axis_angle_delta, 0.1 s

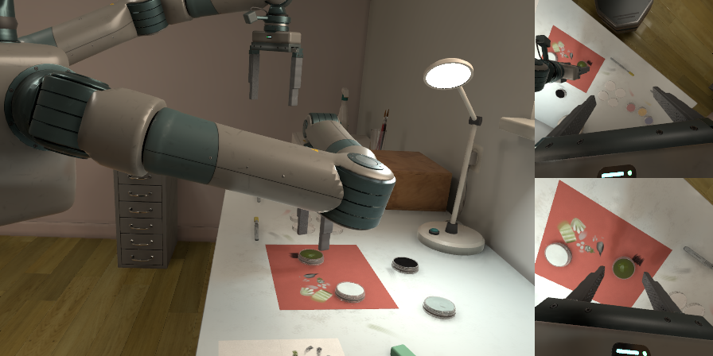R 591 -313 60, 0 0 -100, 34 94 0, 85. L 668 -92 358, 0 0 -100, 0 100 0, 128. Camera -227 -903 494, 71 65 -28, 68 -73 5

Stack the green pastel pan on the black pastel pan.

right position: -0.1 0.1 -1.2; rotation: -0.10 -0.99 0.09 0.2
left position: 0.0 0.0 0.0; rotation: -0.68 -0.66 0.31 0.1
